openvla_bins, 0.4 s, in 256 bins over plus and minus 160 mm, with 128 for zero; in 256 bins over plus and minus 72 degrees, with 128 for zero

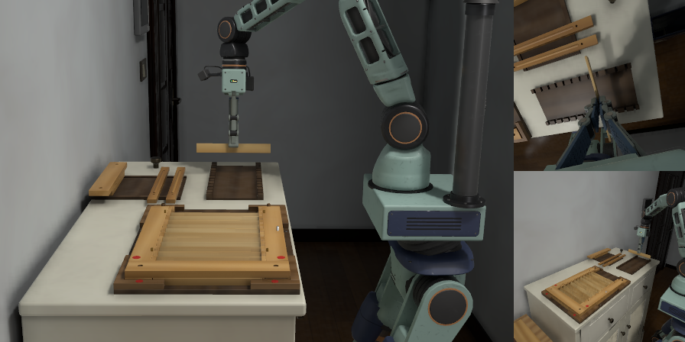R -60 -81 1881, -1 99 13, -1 -13 99, 4. Base. Camera 480, 1 -97 -25

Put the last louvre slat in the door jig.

122 148 54 112 128 128 0 128 128 128
